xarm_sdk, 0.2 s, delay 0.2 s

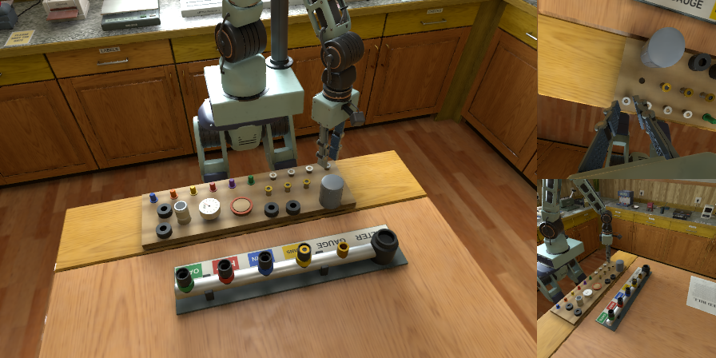R 323 162 66, 0 0 -100, 48 -88 0, 31. Base. Camera 976 -139 694, -69 15 -71, 23 97 -2
arm.set_servo_cartesian([322.9, 162.5, 66.3, 179.9, 0.0, 28.7])
arm.set_gripper_position(189)
base.move(0.0, 0.0, 0.0)

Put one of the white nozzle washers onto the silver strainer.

arm.set_servo_cartesian([322.9, 162.5, 55.2, 179.9, 0.0, 28.6])
